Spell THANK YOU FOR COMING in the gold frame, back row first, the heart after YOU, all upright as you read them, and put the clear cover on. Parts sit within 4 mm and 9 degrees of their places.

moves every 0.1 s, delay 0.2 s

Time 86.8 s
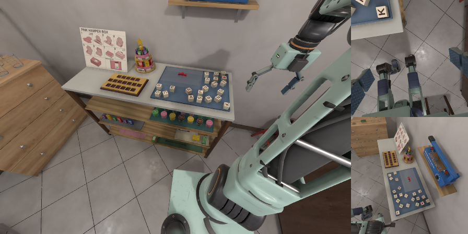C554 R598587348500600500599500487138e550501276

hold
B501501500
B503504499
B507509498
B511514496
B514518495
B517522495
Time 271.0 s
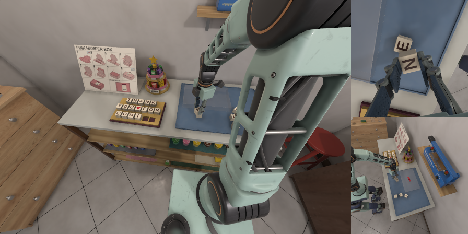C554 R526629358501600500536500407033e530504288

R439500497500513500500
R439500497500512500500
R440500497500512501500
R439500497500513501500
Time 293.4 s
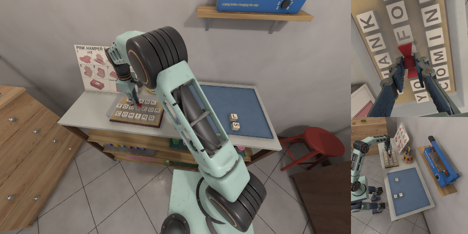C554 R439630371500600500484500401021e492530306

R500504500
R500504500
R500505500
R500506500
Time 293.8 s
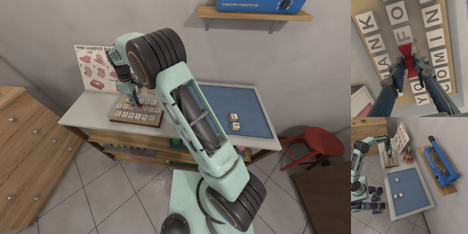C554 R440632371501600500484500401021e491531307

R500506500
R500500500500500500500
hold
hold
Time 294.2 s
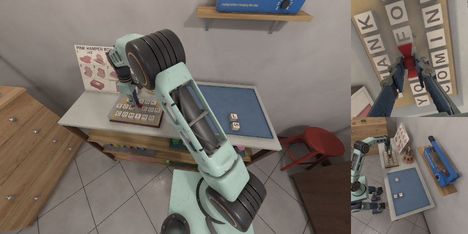C554 R439632371500600500484500401021e491531307

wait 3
R500494500
R500489500500501501500
R500491501
R501497500500500502500
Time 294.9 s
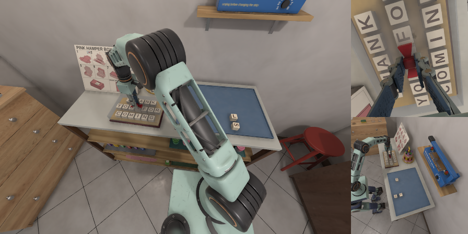C554 R440631371500600500484500401021e492530306

hold
R500499500500499502500
hold
hold
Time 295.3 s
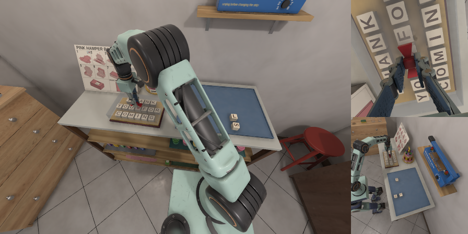C554 R440630371498600500484500401021e493529306

R500500500
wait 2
R499500499501500499500
hold
R499501500
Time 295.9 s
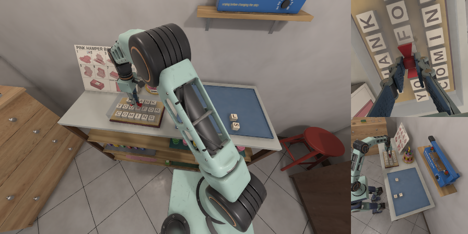C554 R440630371497600500484500401021e493529306

R500503501
R500505500
R500506500
R500505500
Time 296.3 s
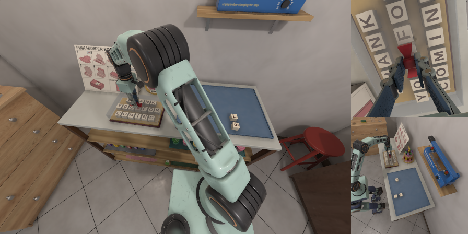C554 R439631371498600501484501401021e492529306

R500505500
R500506500
R500500500500500500500
hold
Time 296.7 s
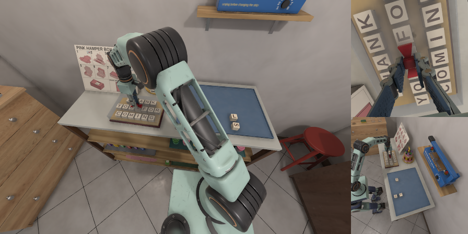C554 R439633371499600501484501401021e491530307

hold
hold
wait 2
R500494500500500501500
R501489500
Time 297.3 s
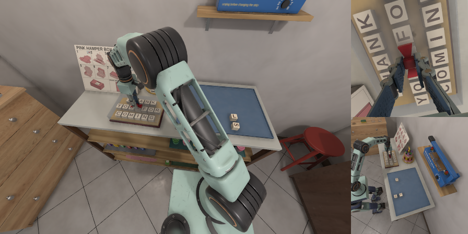C554 R439632371499600501484501401021e492530307

R502491500
R502497500500500501500
R502500499500500502500
R502499499
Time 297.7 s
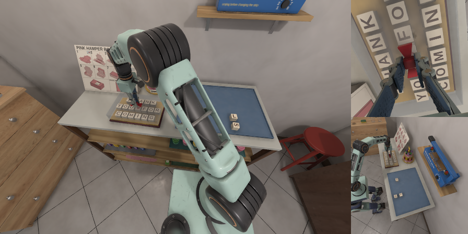C554 R440630371497600501484500401021e493528306

R502499500500500501500
R501500500
hold
hold
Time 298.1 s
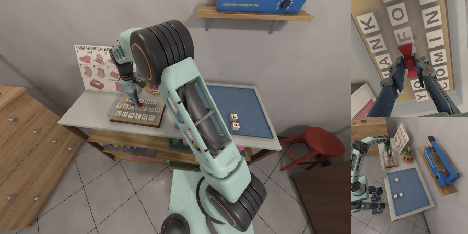C554 R441630370495600501484500401021e494527306

hold
R500501500
R500502500
R500503500
R500504500
R500504500
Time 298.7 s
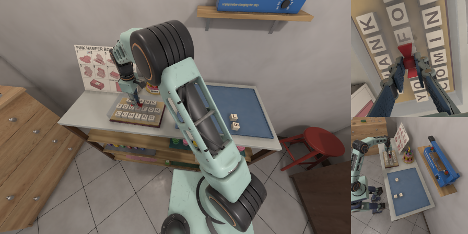C554 R441630370495600501484500401021e494527306

R500504500
R500504500
R500504500
R500504500
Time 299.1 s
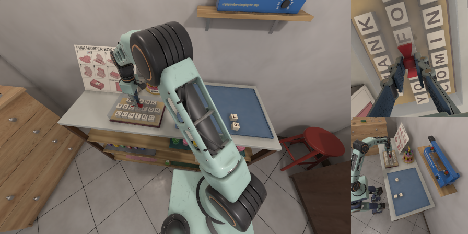C554 R441632370495600501484500401021e494528306

R500504500
hold
hold
R500502500500500500522
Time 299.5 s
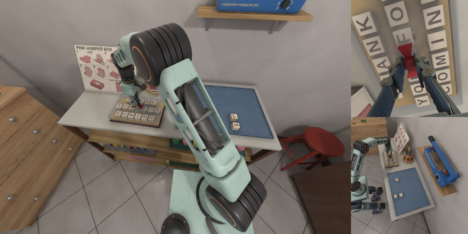C554 R440634371495600501484500401021e493529307

hold
hold
hold
hold
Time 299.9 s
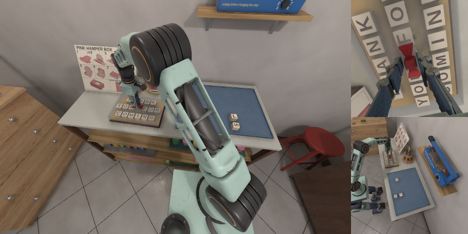C554 R441634371495600501484500401042e493529307

hold
R500499499
R500496499
R502486499
R504473498
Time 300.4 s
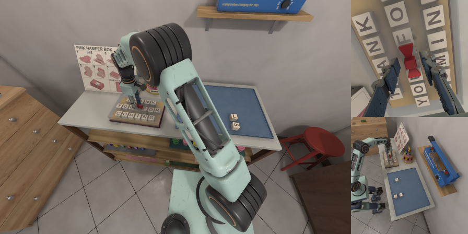C554 R441633370495600501484500401043e494528306

R512465494500500499500
R522462488500500498500
R528464484499500497500
R531468483499500497500
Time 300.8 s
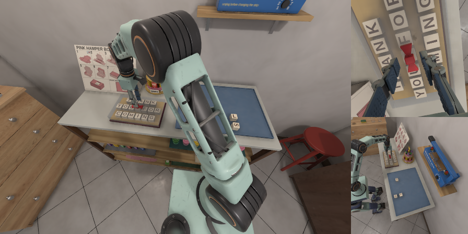C554 R446620367497600501484501401043e499520300

R526477486
R516488491499501498500
R507496497
hold
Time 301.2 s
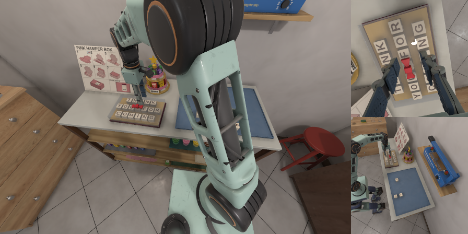C554 R456609362499600501484501401043e505513293

hold
hold
hold
hold
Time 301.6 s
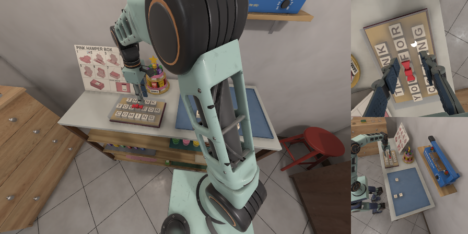C554 R457609362500600500484500401043e506513293

hold
hold
hold
hold
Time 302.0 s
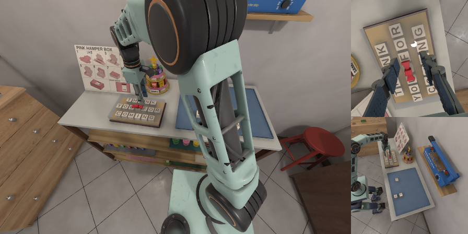C554 R457609362500600500484500401043e506513293

hold
hold
hold
hold
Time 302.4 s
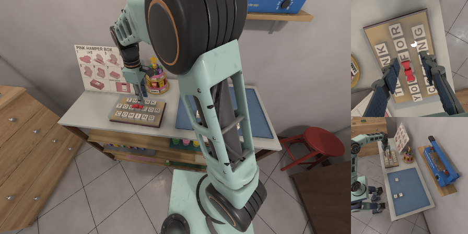C554 R457609362500600500484500401043e506513293

done
